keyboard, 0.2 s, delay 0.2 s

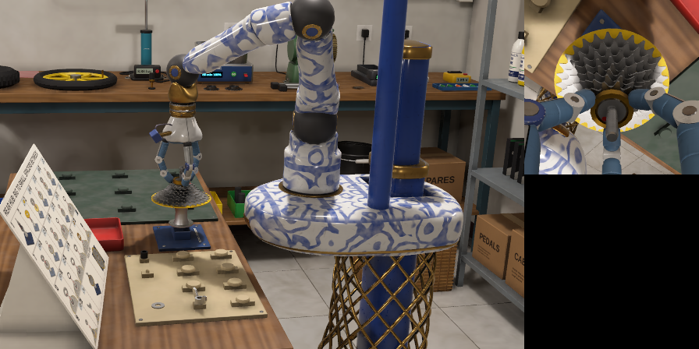R -166 545 1793, 0 100 0, -41 0 91, 36, tips 0 -26 146, 22 14 147, -23 13 147. Base. Camera 689, 1 28 96, 100 -4 0

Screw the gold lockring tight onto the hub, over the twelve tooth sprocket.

> e24 x15
